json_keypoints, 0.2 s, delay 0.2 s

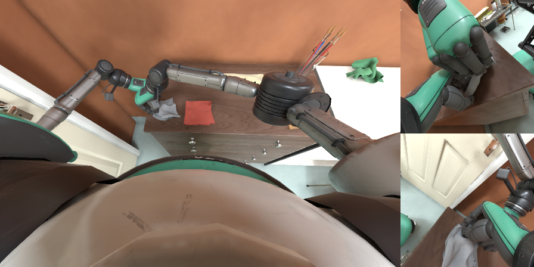R 362 247 217, 1 -5 -100, -10 99 -5, 0, tips 15 37 124, 21 50 125, 4 48 125, -12 47 122, -27 49 109. L 440 276 174, 1 -9 -100, -19 98 -9, 13, tips 15 -32 124, 21 -62 125, 4 -59 126, -13 -60 121, -28 -61 110. Base. Head 6 66. Camera 72 6 720, 38 4 -92, 10 -99 0
{"right": {"points": [360.6, 253.5, 337.3, 362.6, 237.5, 217.9, 360.5, 257.3, 216.9], "thumb": [14.7, 37.3, 124.4], "index": [21.2, 49.9, 125.5], "middle": [3.9, 48.3, 125.1], "ring": [-12.5, 46.9, 121.8], "little": [-27.1, 48.9, 109.4]}, "left": {"points": [437.8, 286.1, 293.2, 436.5, 292.0, 172.3, 442.7, 259.6, 175.1], "thumb": [15.4, -32.4, 124.4], "index": [20.8, -62.3, 125.1], "middle": [4.1, -58.6, 125.6], "ring": [-12.8, -59.7, 121.4], "little": [-27.8, -61.1, 109.5]}, "base": [0.0, 0.0, 0.000], "head": [0.100, 1.149]}

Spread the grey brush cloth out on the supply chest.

{"right": {"points": [360.7, 253.7, 337.1, 362.7, 237.6, 217.7, 360.6, 257.5, 216.7], "thumb": [16.2, 47.1, 121.2], "index": [20.3, 42.6, 123.5], "middle": [4.5, 46.8, 123.9], "ring": [-12.5, 47.6, 121.8], "little": [-27.5, 49.7, 109.4]}, "left": {"points": [437.8, 286.0, 293.2, 437.7, 285.6, 172.8, 441.5, 266.0, 174.5], "thumb": [14.5, -39.7, 124.4], "index": [20.8, -56.0, 125.2], "middle": [4.1, -49.3, 125.7], "ring": [-12.9, -51.6, 121.5], "little": [-27.5, -51.2, 109.6]}, "base": [0.0, 0.2, 0.000]}
